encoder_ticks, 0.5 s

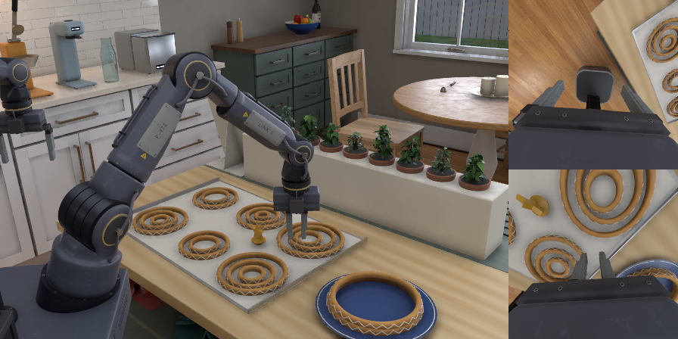R joints 38 30 -35 86 12 50 -65, 265 -630 88, 0 0 -100, -14 -99 0, 22. L joints -34 29 -6 88 -15 74 34, 443 49 275, 0 0 -100, 0 -100 0, 110. Torso joints 504. Base. Camera -877 -463 728, 93 -5 -37, -8 -100 -4
2480,2392,1645,3032,2185,2612,1308,22,1660,2372,1979,3050,1874,2889,2436,110,504,0,0,2048

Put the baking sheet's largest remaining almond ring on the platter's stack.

2410,2467,1693,2979,2154,2605,1317,22,1659,2372,1979,3051,1874,2889,2437,110,504,0,0,2048
